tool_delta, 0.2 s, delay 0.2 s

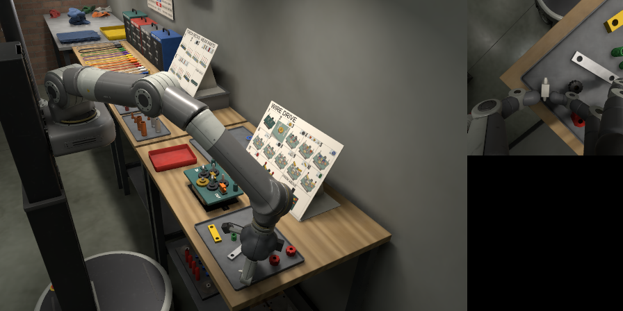R 50 826 728, -16 98 6, 28 -1 96, 15, tips 0 -21 158, 30 121 160, 0 18 161, -30 124 157. Base. Camera 863, 0 52 85, 100 -1 0

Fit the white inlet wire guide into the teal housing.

R500500500500500500485t500506500i500503497m500491500r500500500 B500500500
